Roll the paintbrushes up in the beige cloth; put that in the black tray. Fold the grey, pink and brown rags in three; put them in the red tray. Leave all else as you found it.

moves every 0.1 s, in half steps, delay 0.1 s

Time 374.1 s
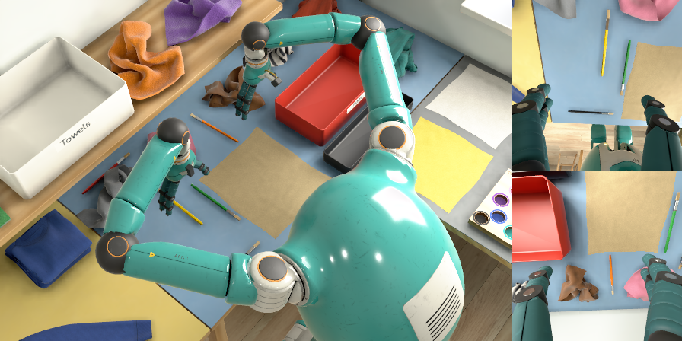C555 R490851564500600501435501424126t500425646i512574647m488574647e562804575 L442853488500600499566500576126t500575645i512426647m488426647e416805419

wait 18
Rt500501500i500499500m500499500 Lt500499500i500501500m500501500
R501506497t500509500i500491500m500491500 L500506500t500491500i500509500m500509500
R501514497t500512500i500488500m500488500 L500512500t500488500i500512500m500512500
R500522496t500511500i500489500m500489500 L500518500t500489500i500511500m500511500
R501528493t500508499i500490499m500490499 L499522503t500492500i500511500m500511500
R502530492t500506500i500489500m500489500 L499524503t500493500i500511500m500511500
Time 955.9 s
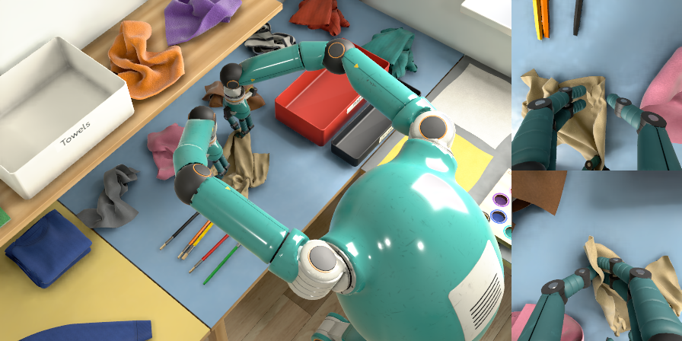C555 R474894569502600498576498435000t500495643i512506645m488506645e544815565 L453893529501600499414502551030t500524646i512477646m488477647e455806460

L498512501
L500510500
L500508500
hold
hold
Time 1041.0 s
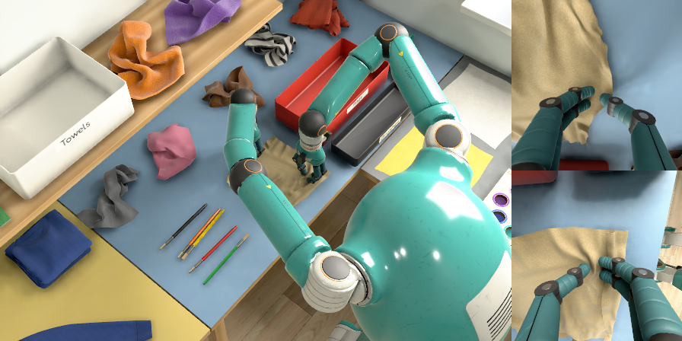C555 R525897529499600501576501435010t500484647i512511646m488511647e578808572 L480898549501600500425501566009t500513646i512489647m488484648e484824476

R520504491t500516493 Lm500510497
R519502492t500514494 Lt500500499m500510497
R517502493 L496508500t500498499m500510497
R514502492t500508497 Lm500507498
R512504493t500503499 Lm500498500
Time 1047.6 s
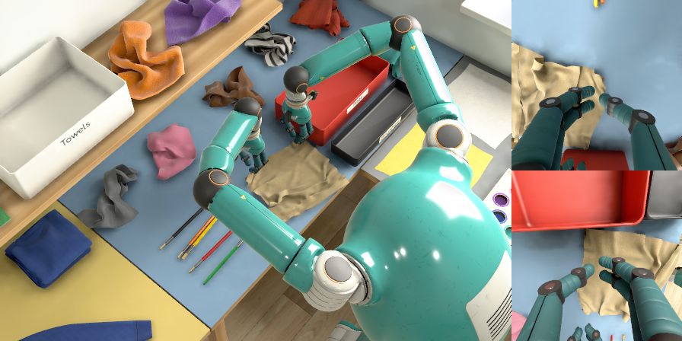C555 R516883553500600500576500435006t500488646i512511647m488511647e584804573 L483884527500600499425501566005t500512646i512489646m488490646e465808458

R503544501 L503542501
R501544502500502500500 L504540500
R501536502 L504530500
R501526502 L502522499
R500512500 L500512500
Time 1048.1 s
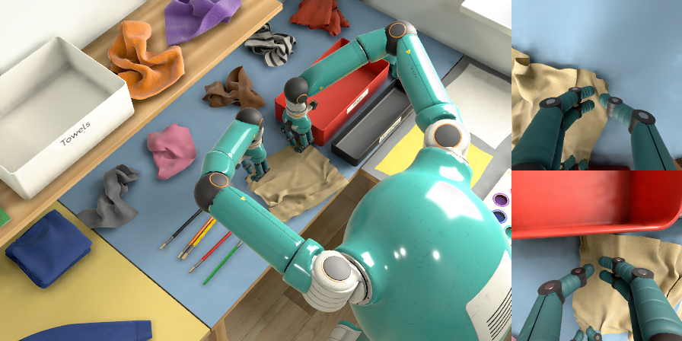C555 R517893554500600500575500434006t500488646i512511647m488511647e583809574 L484894527500600499425501566005t500512646i512489646m488490646e465813459

R500504500 L500504500
hold
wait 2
R500502500 L500502500
hold
R500504500 L500504500501498502500
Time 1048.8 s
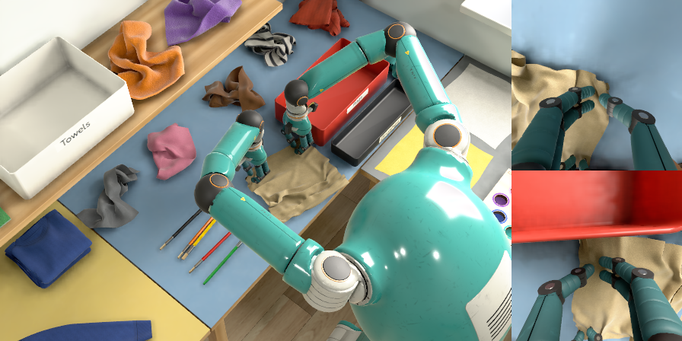C555 R517895554500600500575500434006t500488646i512511647m488511647e583810574 L484895527500600500425501566005t500512646i512489646m488490646e465813459

R500506500 L500506500
R500506500 L500506500
R500506500 L500506500
R500506500503500501500 L500506500
R500506500e497496499 L500506500
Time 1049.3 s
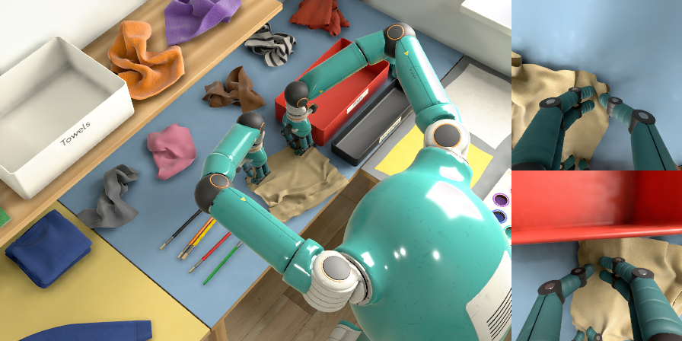C555 R517896554500600500575500434006t500488646i512511647m488511647e582811574 L484897527499600500424500565005t500512646i512489646m488490646e465814459

R500506500500500500500e497496499 L500506500
R500506500 L500506500e502496499
R500504500 L500504500
R500500500 L500500500e498506501
hold
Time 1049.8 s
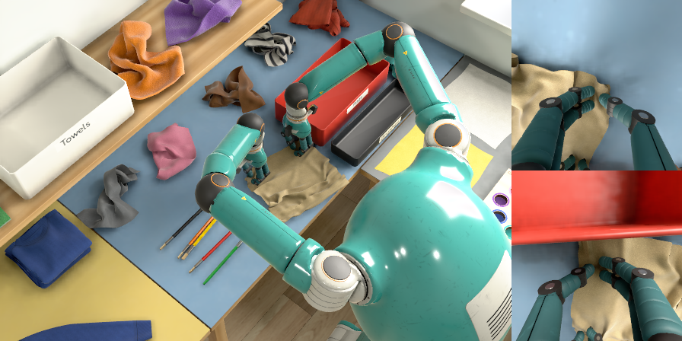C555 R516897554500600500575500434005t500488646i512511647m488511647e582810574 L484898527499600500424500565005t500512646i512489646m488490646e465815459

hold
L500500500
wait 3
R500502500 Lt500500499
L500502500
hold
Rt500499500 L500502500
R498504501 L498504501
R492502502500498500500 L494504501
R487502505 L488502502502498499500t500500501i500499501m500499501
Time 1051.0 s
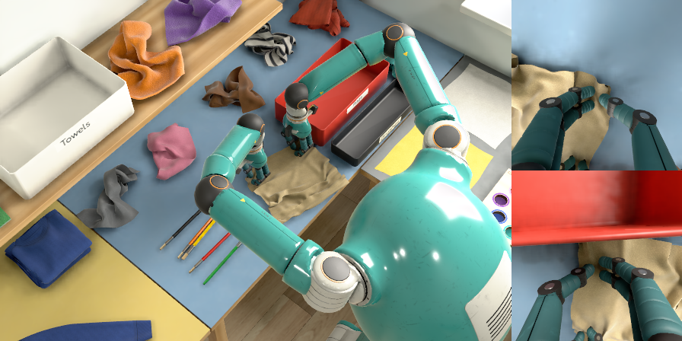C555 R516897554500600500575500434005t500488645i512511647m488511647e582811574 L484898527499600500424500565005t500512645i512489646m488490646e465815459

R485502506500498500500 L484502504
R485502506 L486504503500498500500
R485502506500498500500 L488504502
R483502507500498500500 L486504503500498500500
R483502507500498500500m500501500 L484504504500498500500
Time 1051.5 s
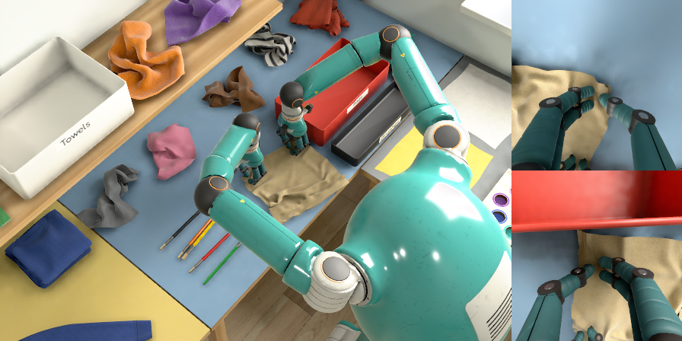C555 R513897555500600500577500436006t500488645i512511647m488511647e579811573 L481898528500600500423500564006t500512646i512489647m488489647e464816459

R485502506500498500500 L485504501500498500500
R485502506500498500500 L486504503
R485502506 L484504504500498500500
R485502506500498500500 L486504503
R485502506t500499501 L486504503501498502500i500501501
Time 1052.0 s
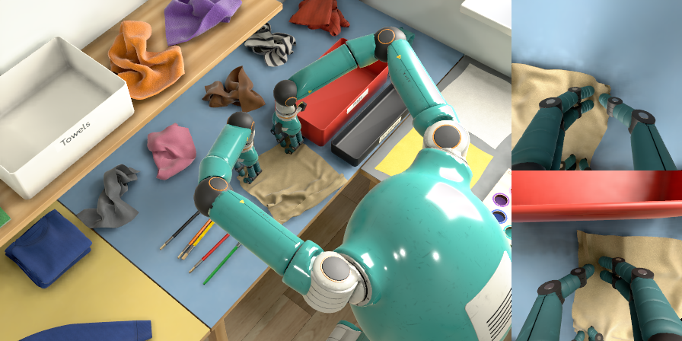C555 R509897557500600500578500437006t500488645i512511647m488512647e576812572 L477898529500600500422500562006t500512646i512489647m488489647e464817459

R485502506500498500500m500499500 L486502503501498502500
R483502507500498500500t500498501 L483504502500498500500i500501500
R483502507500498500500 L484504504500498500500
R485502506 L486504503
R485502506500498500500 L488502502500498500500
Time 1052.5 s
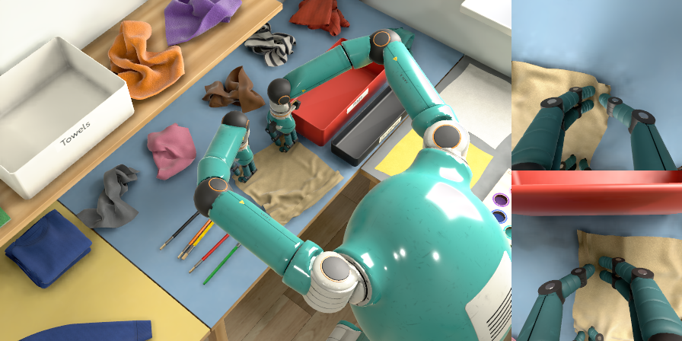C555 R504897558500600500579500439005t500489645i512511647m488511647e572813571 L473898530500600501421500561005t500512646i512490647m488489647e464817459

R485502506 L486502503i500499500
R485502506500498500500 L486502503500498500500
R485502506500498500500 L486502503
R485502506500498500500t500497501 L486502503500498500500
R485502506500498500500 L487504505500498500500m500501499
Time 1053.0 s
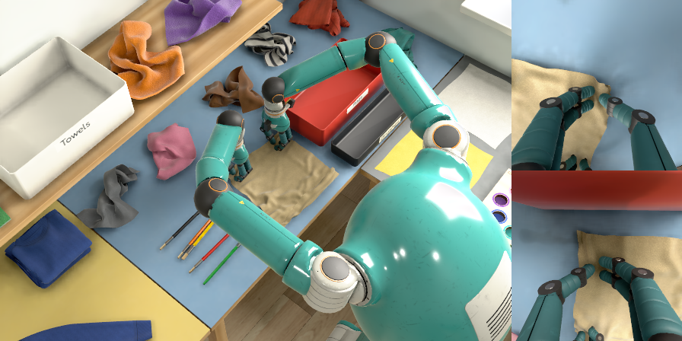C555 R501897560500600500580500440005t500488645i512511647m488511647e569815570 L470898531500600501420500560006t500512646i512489647m488489647e464818459

R485502506500498500500 L489504504500498500500
R483502507501498502500 L489502504
R483502507501498502500 L486502503500498500500
R485502506500498500500 L486504503t500501500m500499501
R485502506500498500500 L487504505501498502500
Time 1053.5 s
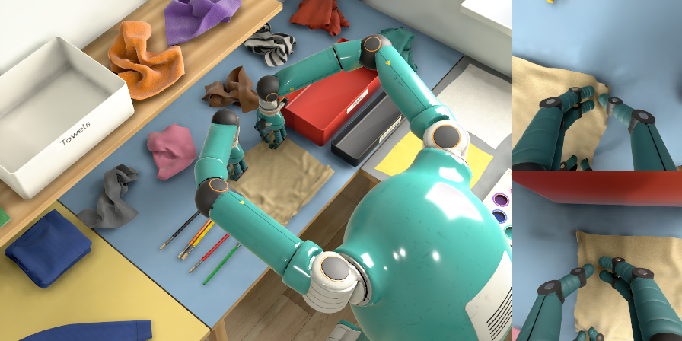C555 R497897561500600500581500441006t500488646i512511647m488511647e566816569 L467898532500600500419500558005t500511646i512489647m488490646e465819460

R482502505500498500500t500498500 L489502504501498502500
R483502507500498500500 L486502503500496500500
R485502506500498500500 L486504503
R485502506500498500500 L486504503
R485502506500498500500 L486502503500498500500
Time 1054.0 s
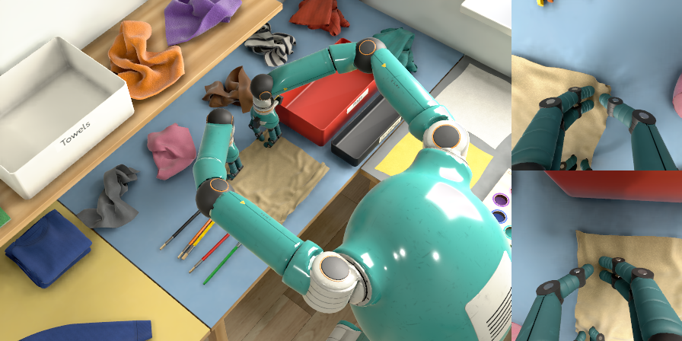C555 R492897563500600500582500443007t500487645i512511647m488511647e563817567 L463898533500600500417500556006t500512646i512489647m488489647e465820460

R485502506500498500500 L486502503
R485502506500498500500 L487502505501498502500
R485502506500498500500t500500501 L489502504
R485502506500498500500 L486502503500498500500
R485502506500498500500 L486502503m500501499
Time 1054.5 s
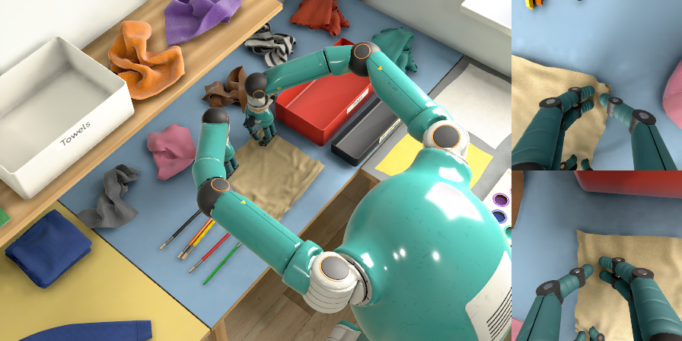C555 R489897564500600500583500445006t500487645i512511647m488511647e559818565 L460898533500600501416499555006t500512646i512489647m488489647e466821461

R487504505500498500500 L489502504500498500500
R492504502
Lm500499500
hold
hold
hold
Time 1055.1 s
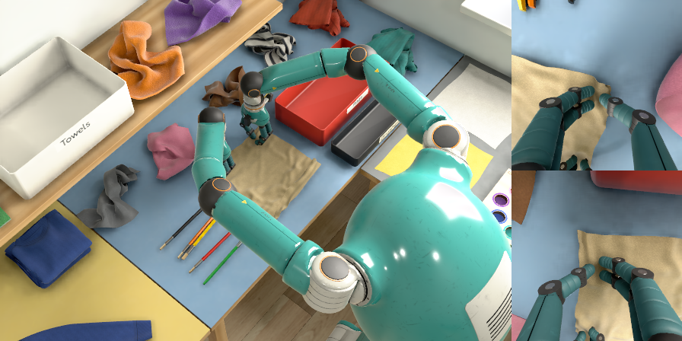C555 R487897565500600500584500445005t500488645i512511647m488511647e558819564 L458898534500600501416500554006t500512646i512489647m488489646e466821462

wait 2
Rt500497501
hold
R500500500 L498500501
R500486500 L499486498
R502470499t500497501i500501500m500501500 L500470496t500503500i500497501m500497501
R511456494t500499500 L501460481500502500500i500497500
R521450488500504500500t500499499i500502500m500503500 L500460463t500504500i500495500m500495501
R531456485500506500500t500500499i500502500m500502500 L498468446500502500500t500505500i500494500m500494500
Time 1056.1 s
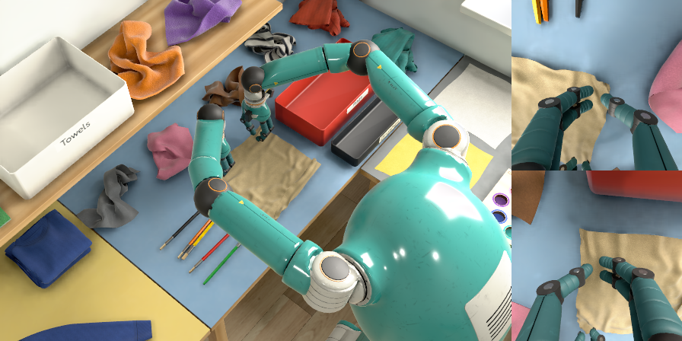C555 R489889564500600500583500444009t500486646i512512647m488512647e561814565 L458891530500600501416499555012t500515646i512486647m488486647e462816457

R538462482500506500500t500498500i500503500m500503500 L499478435500504500500i500496500m500496500
R541466480499506498500 L496484427498506501500t500508500i500492500m500492500
R541466480499506498500t500497500i500503500m500503500 L496484427t500504500i500496500m500496500
R540468481499506498500 L497482428499504498500t500509500i500490500m500490500
R540468481497506499500t500497500i500503500m500503500 L499484428499504498500t500503500i500497500m500497500
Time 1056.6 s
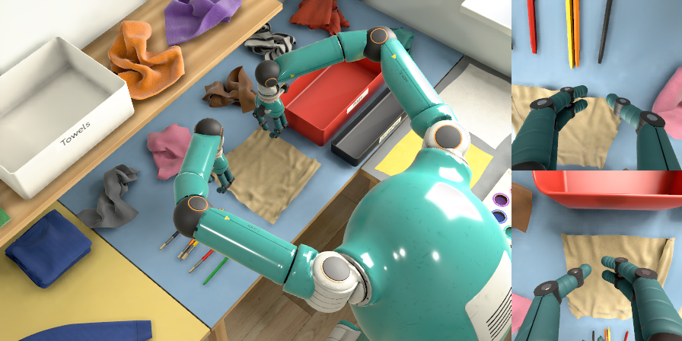C555 R499879559500600500580500440016t500483646i512516647m488516647e571807569 L457885511499600501418499558029t500524646i512477647m488477647e453808438

R541470480497504499500t500498500 L500486429497504499500t500510500i500490500m500490500
R545474478499504498500t500498500i500503500m500503500e535472506 L502490428497504499500t500503500i500497500m500497500
R547478477499504498500i500502500m500502500e535476506 L506494428t500510500i500490500m500489500
R547480474499504498500t500498500i500502500m500502500 L511500428500502500500t500503500i500497500m500497500
R548486476t500499500 L515504428500502500500t500510500i500490500m500490500
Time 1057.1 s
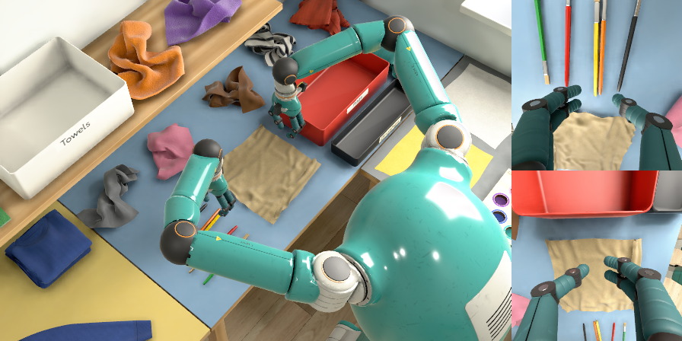C555 R512872552500600499577499437022t500480646i512519647m488519647e582801572 L459883491499600500420499560050t500534646i512467647m488467647e449804420

R550488475t500499500i500502500m500501500 L515506428499504498500t500503500i500497500m500497500
R549486473500502500500t500499500i500501500m500501500 L515506428t500510499i500489499m500490499e499488436
R549486473t500498500i500502500m500502500 L515506428t500503499i500496499m500496499
R550488475499502498500i500501500 L515504428498502501500t500511500i500489500m500489500
R548490476499502498500i500501500 L514506431t500504500i500496500m500496500
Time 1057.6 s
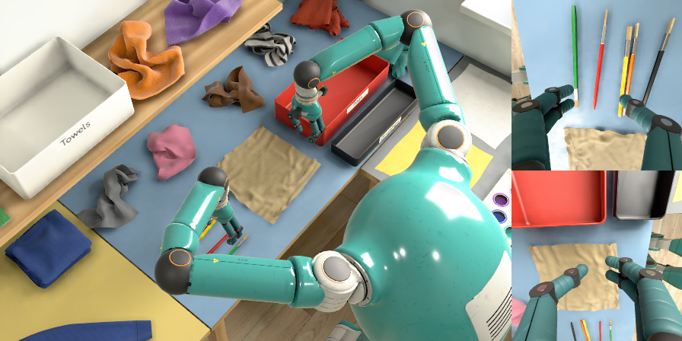C555 R525869545500600500576499435026t500478646i512521647m488521647e593798573 L463884472499600500422499562068t500543645i512458647m488458647e449802402

R539492479 L511504444t500511500i500489500m500489500
R526494486 L507502462t500517500i500484500m500484500
R512496493 L504502482499502498500t500523500i500477500m500477500
L502502495t500519500i500479500m500479500
R500500500
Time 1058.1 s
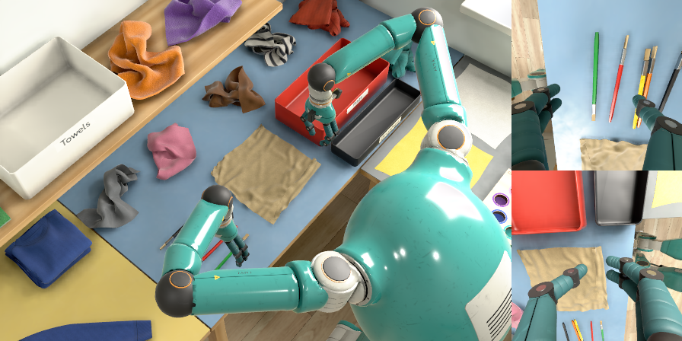C555 R531867542501600499576499435027t500478646i512521647m488521647e597797573 L465885463500600500422500563120t500569646i512432647m488432647e450802393

Lt500505500
Lt500504500
Lt500502500
hold
hold
hold
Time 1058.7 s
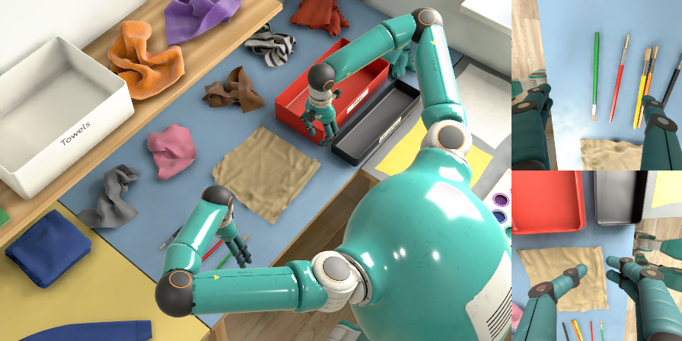C555 R531867542501600499576499435027t500478646i512521647m488521647e597797573 L465885463500600500422500563126t500574646i512427647m488427647e450802394

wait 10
Lt500497500i500503500m500503500
L500502500t500488500i500511500m500511500
L500504500i500511499m500511499
L500506500t500491499i500510499m500510499
Lt500493499i500510499m500510499
L500504500t500494500i500512500m500511500
L500504500t500494500i500512500m500512500
